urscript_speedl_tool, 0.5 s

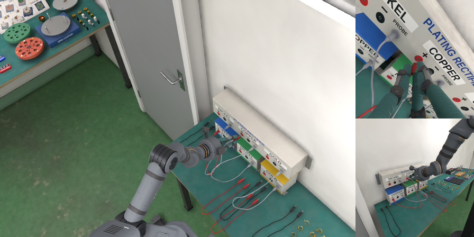R 59 1552 987, 68 48 55, 37 -88 30, 14. Base. Camera 2564, -11 80 59, 99 14 0

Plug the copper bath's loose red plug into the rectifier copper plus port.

speedl(in_tool([0.000, 0.011, 0.021, 0.00, 0.00, 0.00]), a=5)
rq_move(255)
set_base([0.000, 0.000, 0.000])
